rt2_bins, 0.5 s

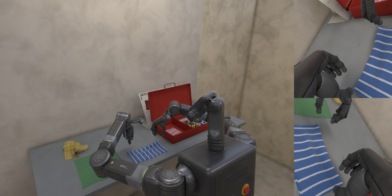R 569 -109 96, -4 -2 -100, 79 61 -5, 36, tips 15 21 125, 21 72 126, 4 72 125, -13 72 121, -28 75 109. L 612 87 97, -5 2 -100, -79 61 5, 37, tips 15 -21 124, 21 -73 126, 4 -73 125, -12 -73 122, -28 -74 109. Base. Camera -380 598 782, 79 -51 -34, -55 -84 -1

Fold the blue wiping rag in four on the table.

0 119 131 134 129 119 151 158 128 128 128 128 128 128 128 128 128 128 128 128 128 128 128 126 125 134 125 120 105 157 128 128 128 128 128 128 128 128 128 128 128 128 128 128 128 128 128 128
